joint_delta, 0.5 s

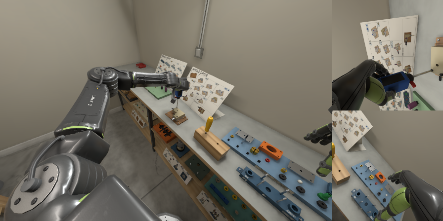R joints 92 51 -64 120 -110 98 -118, 456 -193 315, 0 0 -100, 100 0 0, 96, tips 15 -12 123, 21 106 124, 4 106 125, -13 107 122, -28 104 102. L joints 103 48 -116 78 52 -32 -7, 699 369 220, 54 58 -61, -70 71 6, 36, tips 17 -22 124, 20 -73 126, 4 -71 126, -13 -70 122, -28 -70 109. Torso joints 458. Base. Head 36 40. Camera 90 49 597, 62 45 -64, 58 -81 0

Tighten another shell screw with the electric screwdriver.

R501501501505502502503500t500500500 L494488521503462439563485t498461486i500524493m501512496r501507498l502503500 B500500500 E501500
